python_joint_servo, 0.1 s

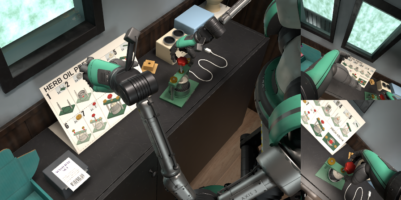R joints 33 98 -70 132 24 -48 87, 342 -372 188, 0 0 -100, 95 -30 0, 50, tips 15 15 125, 24 81 125, 6 80 125, -10 40 65, -21 39 59. L joints 47 29 -16 114 62 -82 70, 494 65 545, 1 -84 -55, -100 -5 6, 96, tips 15 12 123, 21 -106 124, 4 -106 125, -13 -107 122, -28 -104 102. Torso joints 442. Base. Camera 275 698 1150, 12 -65 -75, -98 -19 0
right.servo_j([0.574, 1.702, -1.215, 2.295, 0.421, -0.829, 1.513])
right.gripper.move(0.050)
right.move_thumb(0.015, 0.015, 0.125)
right.move_index(0.024, 0.081, 0.125)
right.move_middle(0.006, 0.080, 0.125)
right.move_ring(-0.010, 0.040, 0.065)
right.move_little(-0.021, 0.039, 0.059)
left.servo_j([0.820, 0.507, -0.274, 1.985, 1.090, -1.424, 1.214])
left.gripper.move(0.096)
left.move_thumb(0.015, 0.012, 0.123)
left.move_index(0.021, -0.106, 0.124)
left.move_middle(0.004, -0.106, 0.125)
left.move_ring(-0.013, -0.107, 0.122)
left.move_little(-0.028, -0.104, 0.102)
torso.move(0.442)
base.move(0.000, 0.000, 0.000)

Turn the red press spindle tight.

right.servo_j([0.551, 1.778, -1.210, 2.217, 0.611, -0.457, 1.040])
right.gripper.move(0.038)
right.move_thumb(0.015, 0.019, 0.125)
right.move_index(0.024, 0.071, 0.125)
right.move_middle(0.006, 0.070, 0.125)
left.servo_j([0.819, 0.507, -0.275, 1.985, 1.089, -1.422, 1.214])
